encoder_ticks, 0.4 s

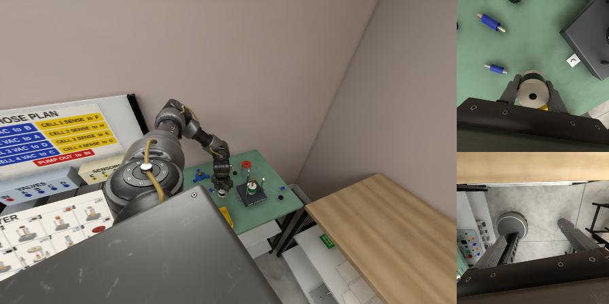R joints -21 130 23 112 -71 32 133, 421 -472 1320, 0 0 -100, 0 -100 0, 110. L joints 76 70 -124 104 -46 -14 139, 345 499 911, -1 0 -100, 33 -94 0, 46. Torso joints 929. Head 56 41. Camera 97 71 1633, 42 63 -65, 83 -56 0
1809,3525,2311,3321,1235,2417,3559,110,2917,2839,642,3226,1529,1886,3629,46,929,2686,2513

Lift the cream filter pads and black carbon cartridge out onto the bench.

1808,3525,2311,3321,1235,2417,3560,110,2891,2826,642,3204,1558,1885,3620,36,930,2686,2513
